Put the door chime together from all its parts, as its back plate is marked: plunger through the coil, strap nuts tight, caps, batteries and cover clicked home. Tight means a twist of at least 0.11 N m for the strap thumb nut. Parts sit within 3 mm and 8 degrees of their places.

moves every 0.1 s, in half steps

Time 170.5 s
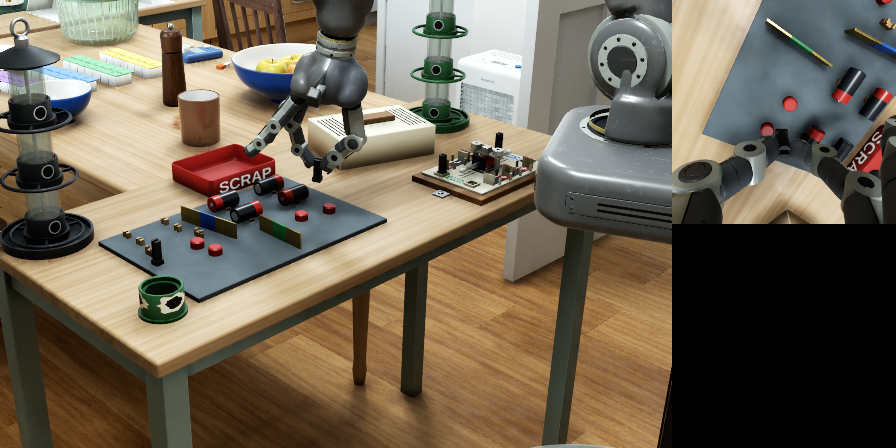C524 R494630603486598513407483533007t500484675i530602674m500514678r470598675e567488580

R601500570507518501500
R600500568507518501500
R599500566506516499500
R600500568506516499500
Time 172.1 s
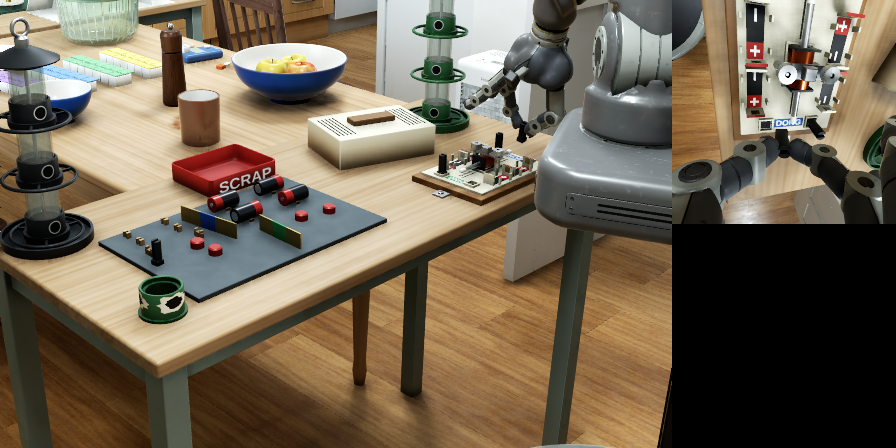C524 R584635656494594534430471566006t500484675i530602674m500514678r470598675e599484584

R529536511502504499500
R508522503
hold
hold
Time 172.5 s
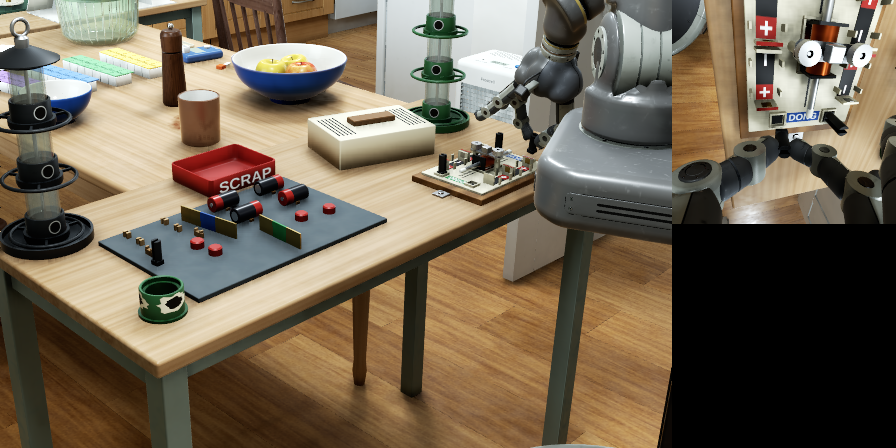C524 R588640658494594535431471567006t500484675i530602674m500514678r470598675e598487590

hold
hold
hold
R493508494
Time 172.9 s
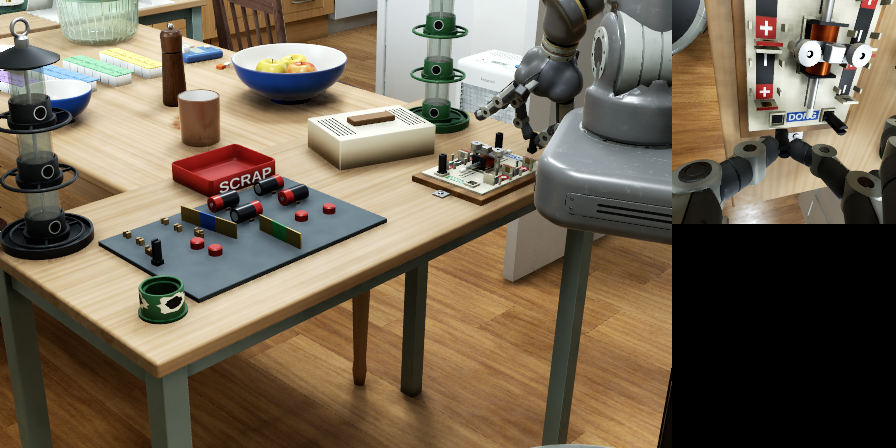C524 R588640657495593535431471567006t500484675i530602674m500514678r470598675e597487590

R489516490498498501500
R490516493
R499512498
hold
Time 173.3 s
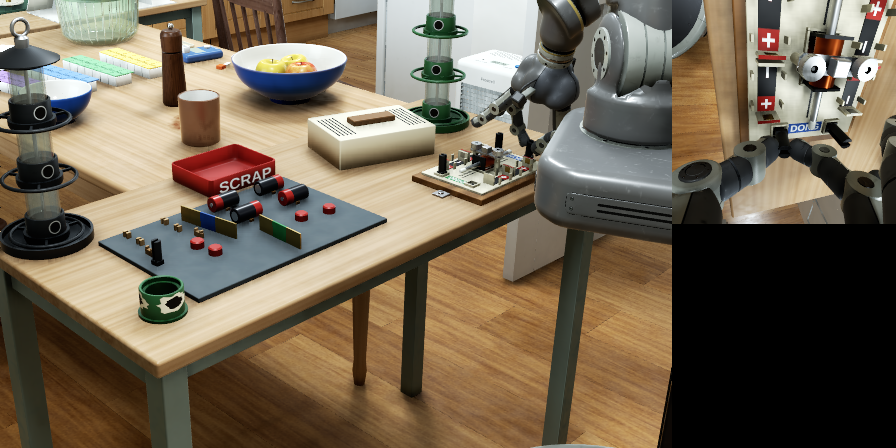C524 R587643656494594534431471566006t500484675i530602674m500514678r470598675e595488593

R499502498
R498502496
R499502494
R498502492
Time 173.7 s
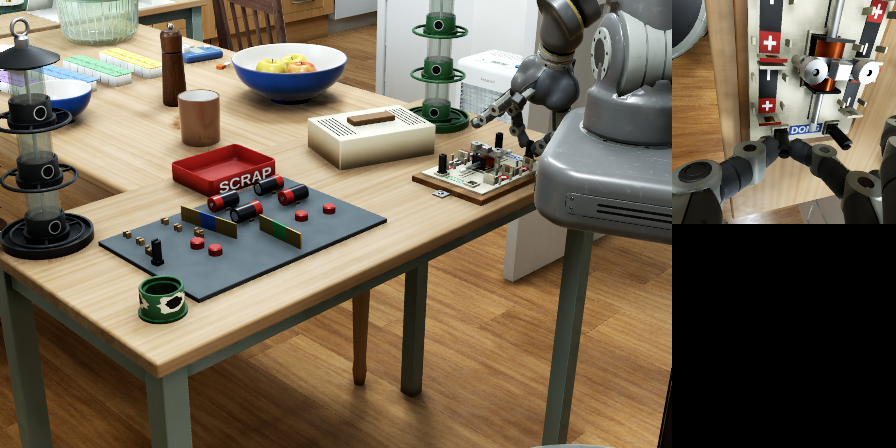C524 R586643655494594534431471566006t500484675i530602674m500514678r470598675e595488593

R500502491498500501500
R502500499491500500500
R503500505483500501500
R501502511478500501500e547510520
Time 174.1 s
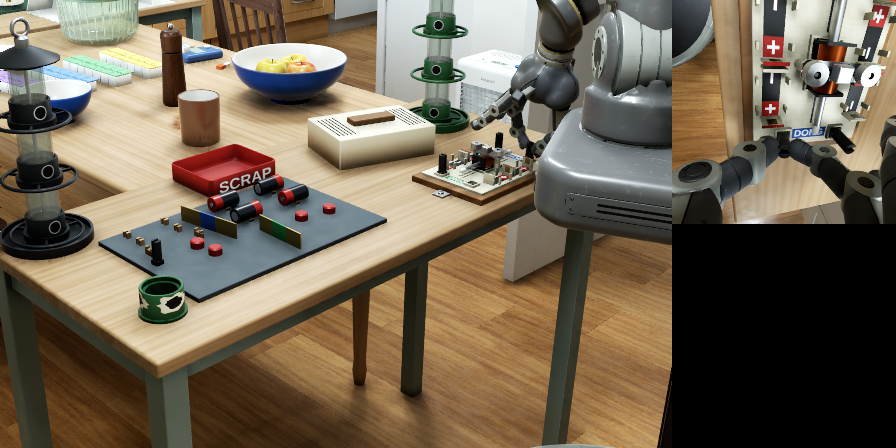C524 R586643655494596529431475568007t500484675i530602674m500514678r470598675e600488594

R501502513474500501500e540516530
R498504514470500501500e538522540
R500504515476500500500
R501504511483500501500
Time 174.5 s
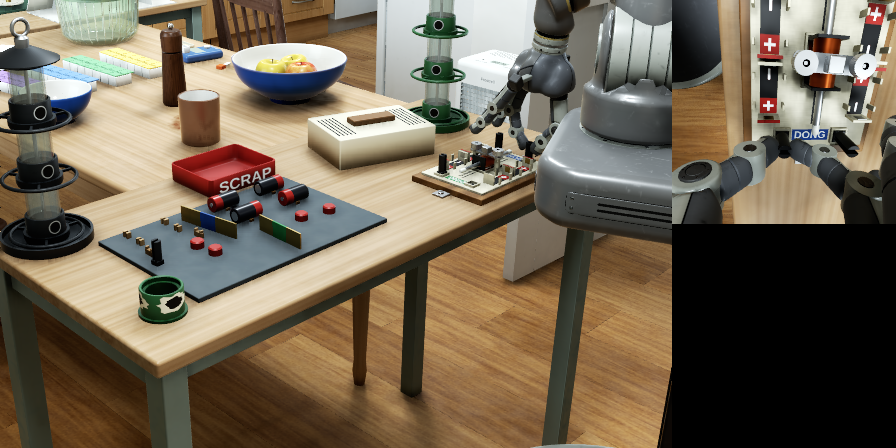C524 R587644658493599510431489571006t500484675i530602674m500514678r470598675e607492601

hold
hold
R500500500
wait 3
Rt500514494i500506497m500477489
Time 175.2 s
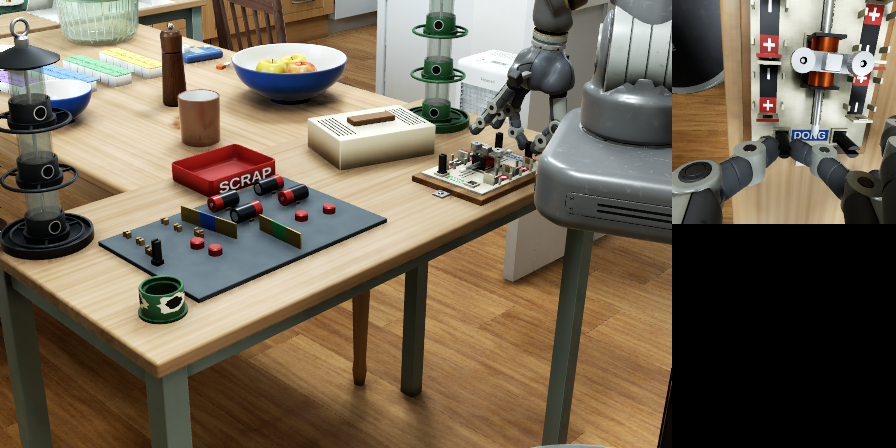C524 R587644658493600506431491572006t500484675i530602674m500514678r470598675e608493602

Rt500507498i500503498m500489496
Rt500499500i500499500m500500501
Rt500498500i500496503m500502500
Rt500497500i500499501m500502500
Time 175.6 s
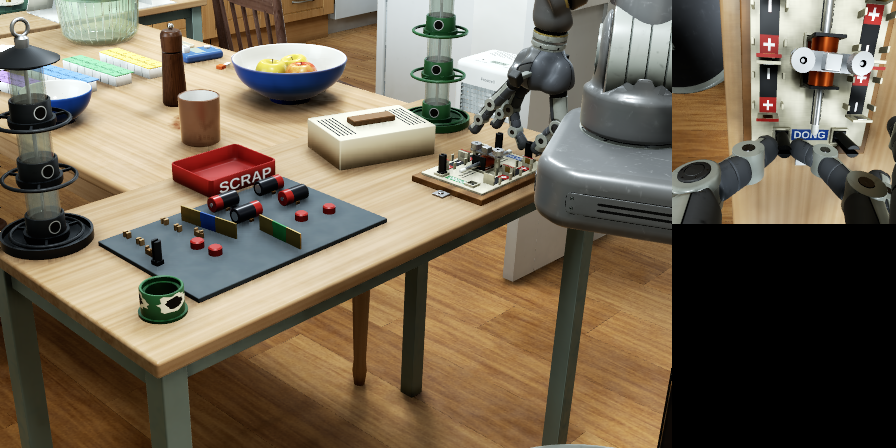C524 R587644658493600506431491572009t500483676i530603673m500515679r470598675e608493602

Rt500496499m500503499
Rt500494500i500508495m500506500r500510494
Ri500510493m500505500r500515491
Ri500515489r500516490
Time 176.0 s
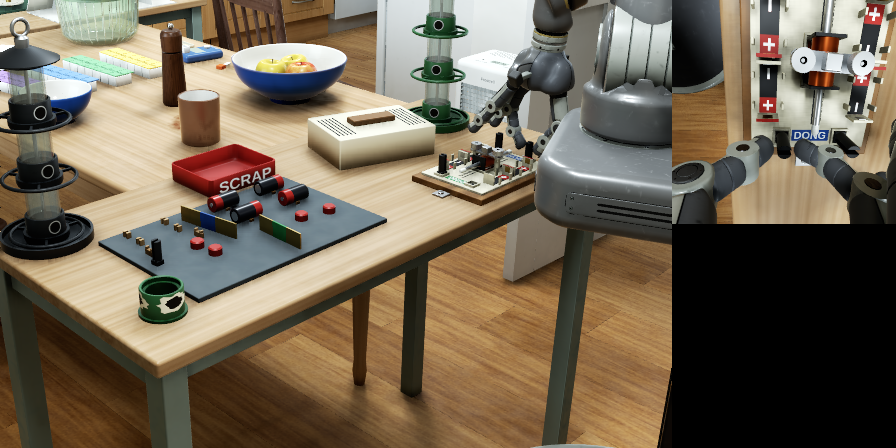C524 R587644658493600506431491572020t500477675i530608671m500521678r470606671e608493602

Ri500510493r500514490
Ri500508494r500511491
R494484496500498500500i500505496r500509493
R485464492500496500500i500506494r500506495
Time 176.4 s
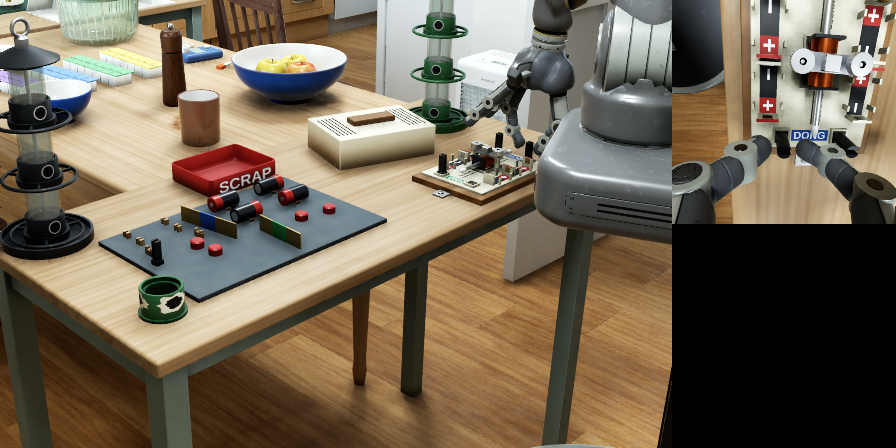C524 R586643658493600506431491571023t500476676i530617663m500522678r470621660e608492601

R459458473500490500500i500507494
R425466453498482501500
R404480441499476498500
R397494435499472498500i500501499
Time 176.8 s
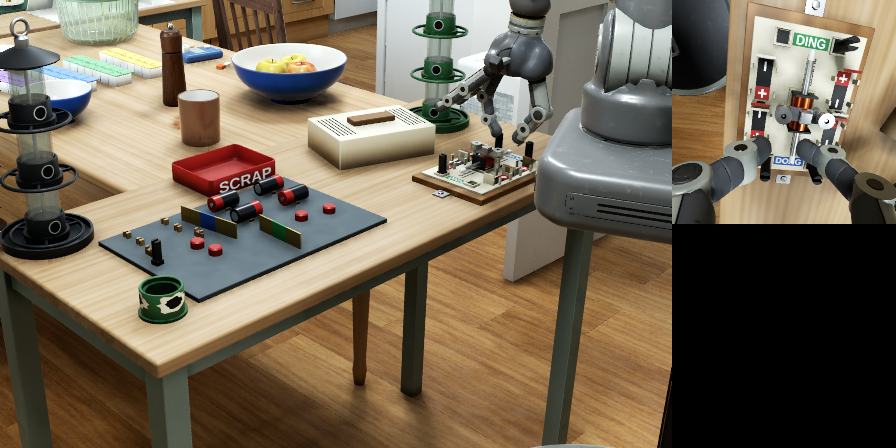C524 R571635649493600505422491562023t500476676i530625657m500522678r470625657e602487592

R395500432498470501500
R396500433499470503500
R396500433501468502500
R394500434500466500500i500502498
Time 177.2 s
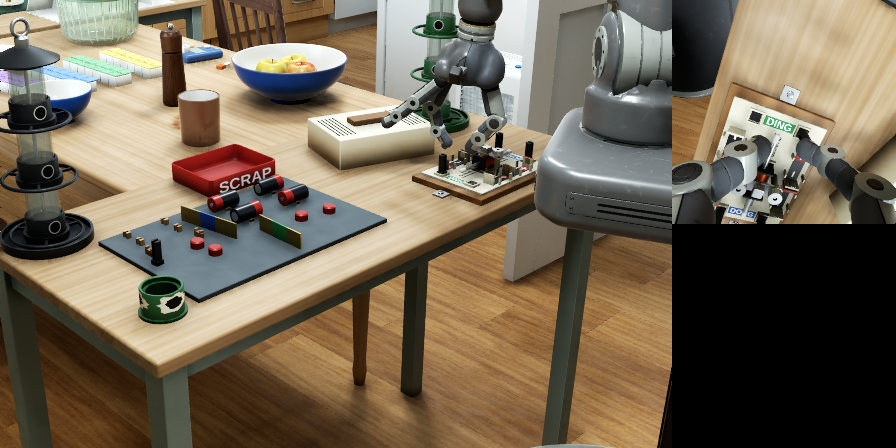C524 R548635634492600504410491542023t500476676i530623658m500522678r470625657e593486589

R396500434498464501500
R396500434498462501500e467510515
R397500435501462502500
R395500436499462503500
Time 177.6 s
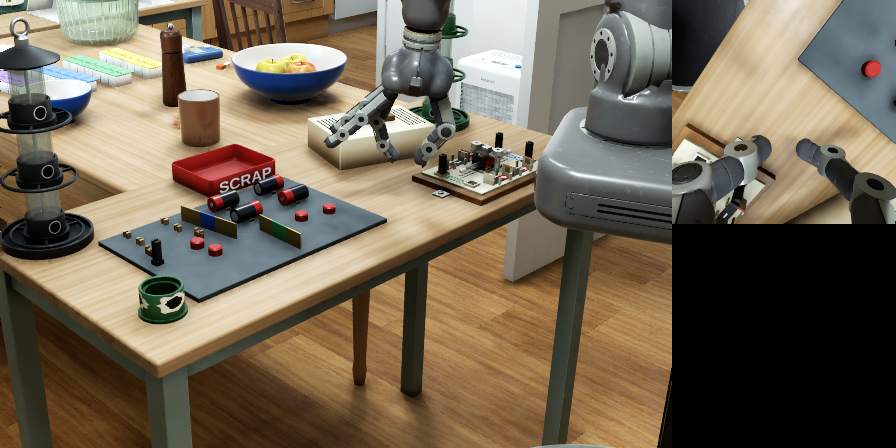C524 R525635619492600501401492514023t500476676i530623659m500522678r470625657e584488591

R396500434498462501500
R396500434498462501500
R396500434501462502500
R397500435501462502500
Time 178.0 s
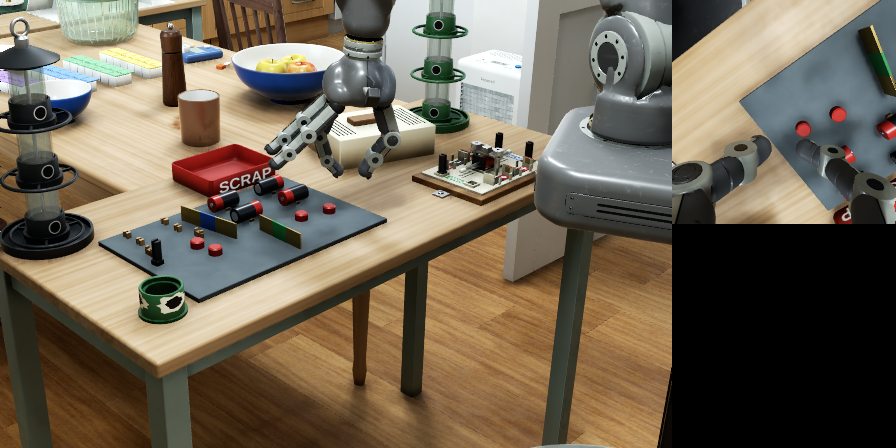C524 R501635604492600498402492484023t500476676i530623659m500522678r470625657e572492594

R395500436499462503500
R395500436499462503500
R396500433501462502500
R395500432501464502500
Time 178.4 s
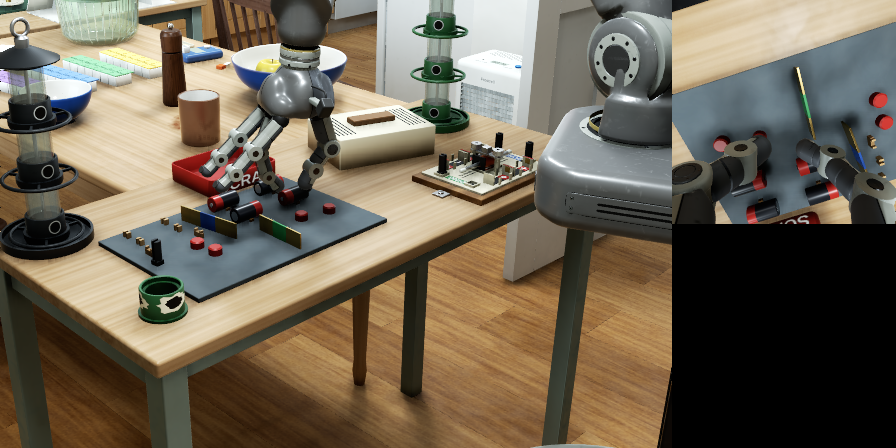C524 R481635591492600496409491459023t500476676i530623659m500522678r470625657e556500597

R396500434499466503500e427548505
R397500435499468503500e428552501
R395500436501470502500e424554489
R396500434501472502500
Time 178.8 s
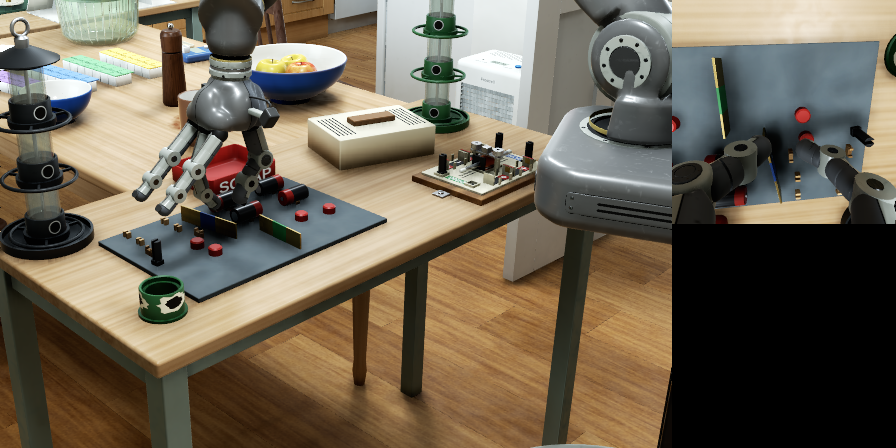C524 R454635574494600494425491435023t500476676i530623659m500522678r470625657e539512596

R402500437501476502500
R412502444499480503500
R434510458499484503500
R460522477501490502500
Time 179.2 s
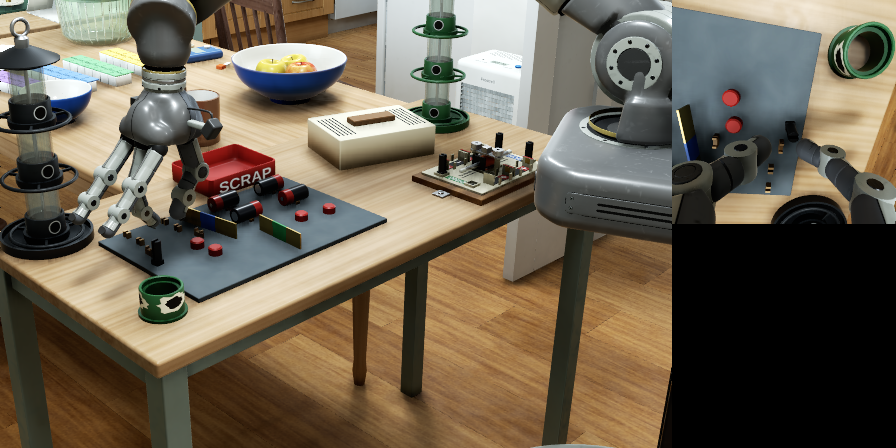C524 R437636562495600493435491424023t500476676i530623659m500522678r470625657e524524589

R482518491
hold
R500498500
hold
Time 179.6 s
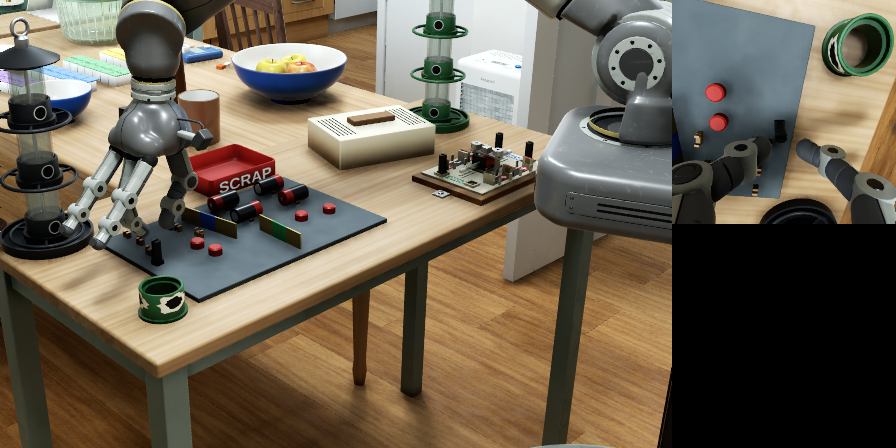C524 R433639560494600493438491422023t500476676i530623659m500522678r470625657e522526588

hold
R500510500498502501500
R500524500498506501500
R500532500500506500500
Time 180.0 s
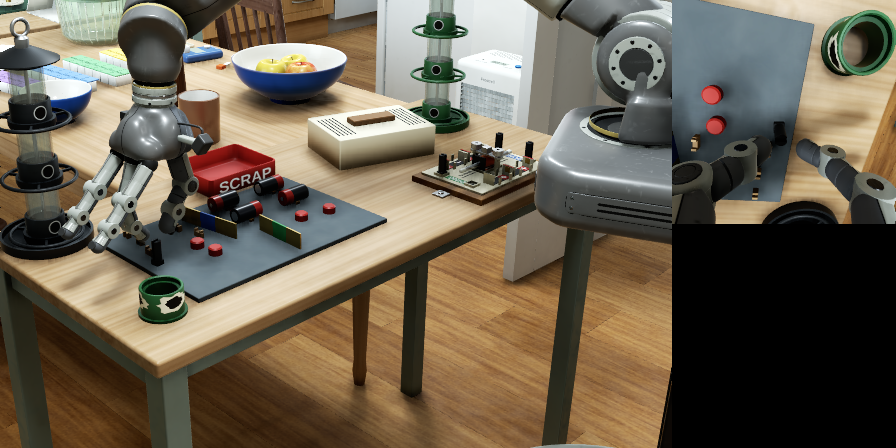C524 R433641560494600493436490424023t500476676i530623659m500522678r470625657e522527589

R500530500
R500520500
hold
hold
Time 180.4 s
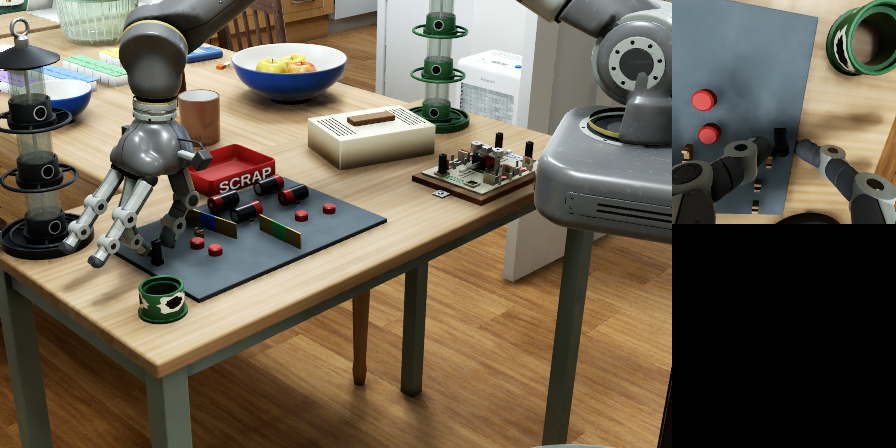C524 R433646560494600493435491424023t500476676i530623659m500522678r470625657e520529589

Rt500501500i500502498m500498500
Rt500505500m500495500
Rm500495500
Rt500505500m500495500
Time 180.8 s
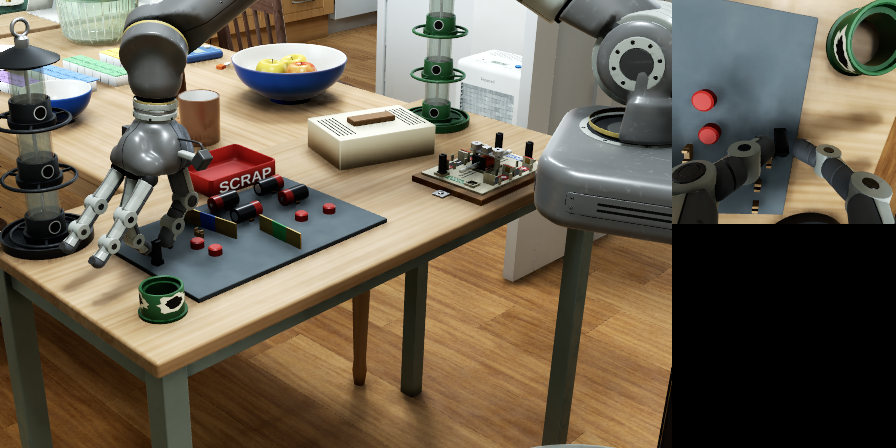C524 R433646560494600493435491424016t500479676i530622660m500518678r470625657e520529589

Rt500505500m500495500
Rt500505500m500495500
Rt500501500m500498499
Rt500506497i500501499m500488495r500498502
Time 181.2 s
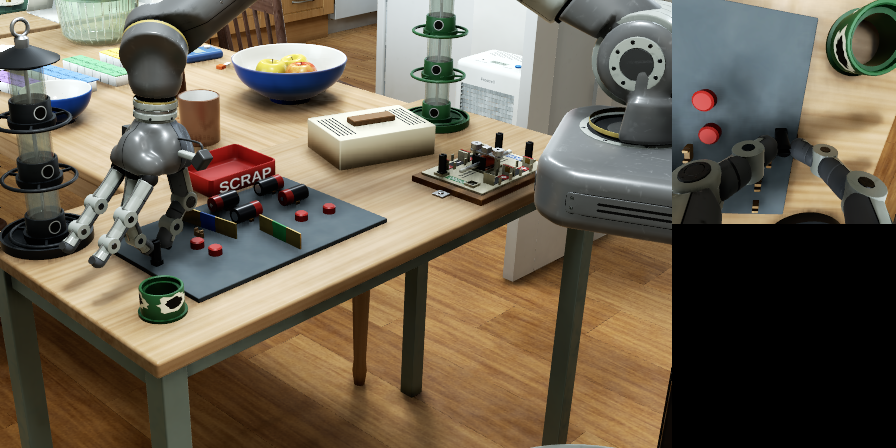C524 R433646560494600493435491424010t500482676i530622660m500515678r470625657e520529589

Rt500512494i500497502m500479490r500494505
Rt500516493i500493505m500475488r500491508
Ri500492506r500492507
R506484504500502500500t500516493i500495503m500475488r500492506
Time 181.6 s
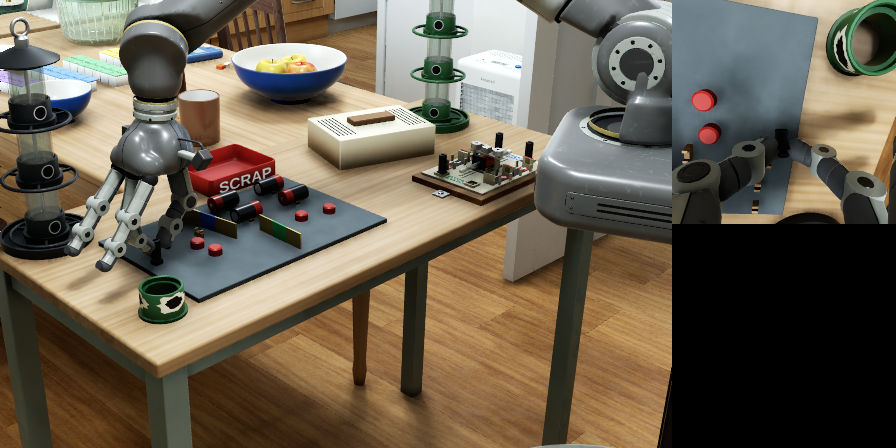C524 R433646560494600493435491425007t500483675i530609669m500513677r470616664e520529589

R512464508500504500500i500498501m500476488r500492506
R538456524497512499500
R570464547496522500500
R592478561494528501500e578438545
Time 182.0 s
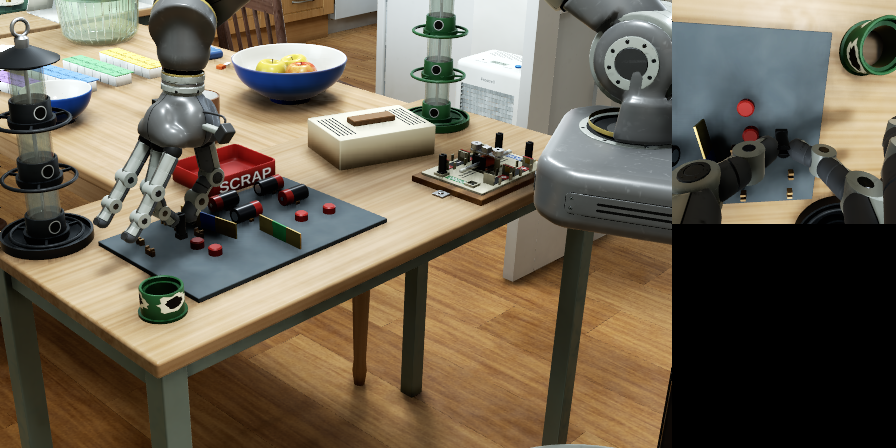C524 R444637568492599492426489433007t500483675i530603673m500513677r470609670e529519592

R600490564493532499500i500505497r500499500e582446544
R603498565493536499500e582448535
R602500563494538501500e582450526
R602500563494540501500r500495503
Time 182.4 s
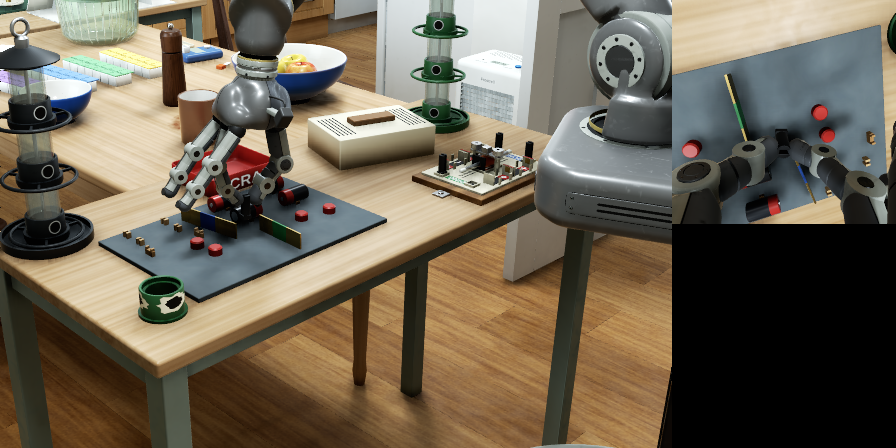C524 R467637582488599490411485457007t500483675i530608671m500513677r470607670e548507600

R601502566492542502500r500493504
R601500566492542502500
R602500563492544502500
R601500561493544503500r500497501
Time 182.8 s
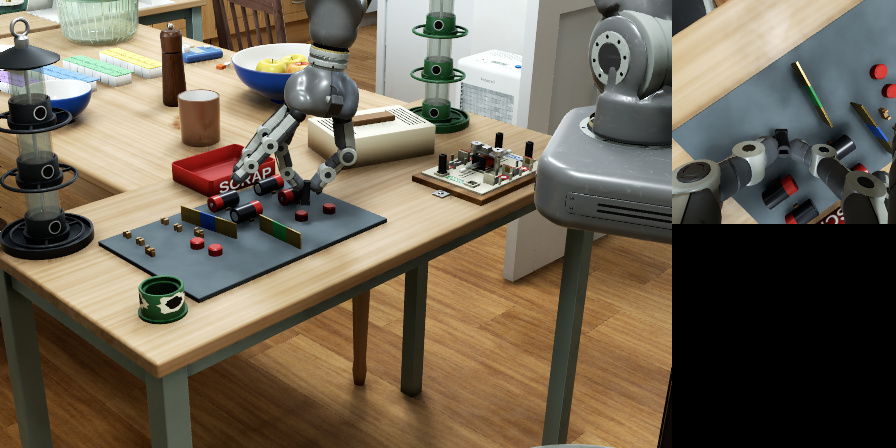C524 R490637596482598489402481491007t500483675i530608670m500513677r470601674e567498601

R599500562495544503500
R599500562495544504500r500497501
R598502560495542504500r500496501
R599500557495542504500
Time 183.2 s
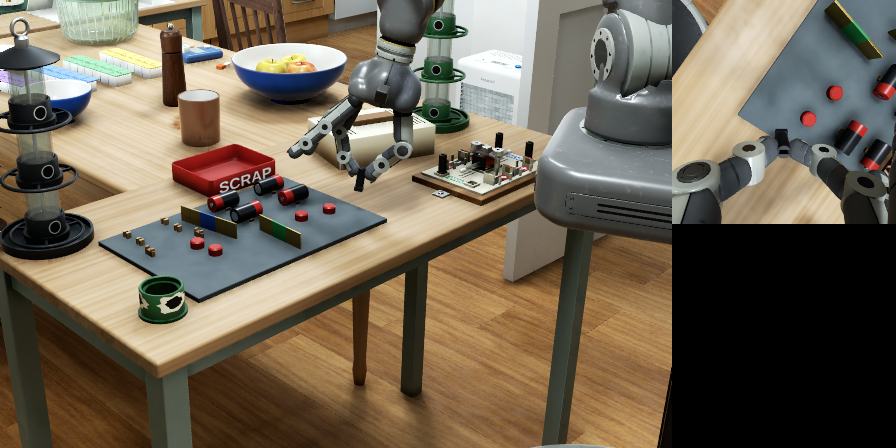C524 R512637610474596492406477524007t500483675i530608670m500513677r470596676e584492599

R602500558496542506500e560478472
R604500558496540506500e549480464
R605500555498540505500e547484467
R608500551498538505500e545486468
